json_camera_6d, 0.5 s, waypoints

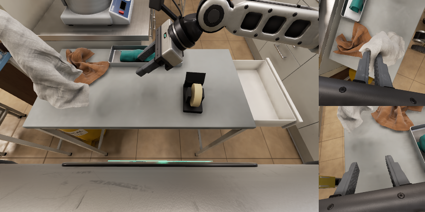R -50 -121 384, -75 31 59, 0 -88 47, 50. L -329 -173 244, 29 16 94, 13 97 -21, 11. Base. Head 0 62. Camera 1253, 0 -47 -88
{"right": {"position": [-0.050, -0.121, 0.384], "rotation": [-0.662, -0.350, -0.662, 0.002, -0.885, 0.466], "gripper": 0.050}, "left": {"position": [-0.329, -0.173, 0.244], "rotation": [0.947, -0.186, -0.262, 0.133, 0.969, -0.210], "gripper": 0.011}, "base": [0.000, 0.000, 0.000], "head": [0.002, 1.083]}

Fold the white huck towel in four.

{"right": {"position": [-0.018, -0.126, 0.376], "rotation": [-0.625, -0.368, -0.689, 0.004, -0.884, 0.468], "gripper": 0.050}, "left": {"position": [-0.272, -0.199, 0.223], "rotation": [0.918, -0.083, -0.387, 0.023, 0.988, -0.155], "gripper": 0.006}, "base": [0.000, 0.000, 0.000], "head": [0.005, 1.081]}
